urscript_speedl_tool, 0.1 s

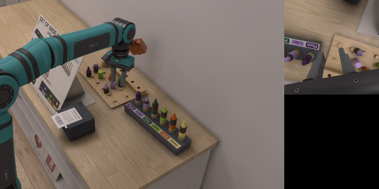R -60 828 1046, -6 99 -14, -91 0 42, 33. Base. Camera 971, 3 65 76, 100 -5 0

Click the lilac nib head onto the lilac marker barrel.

speedl(in_tool([-0.046, 0.113, 0.022, -0.08, 0.09, 0.68]), a=5)
rq_move(179)
set_base([0.000, 0.000, 0.00])
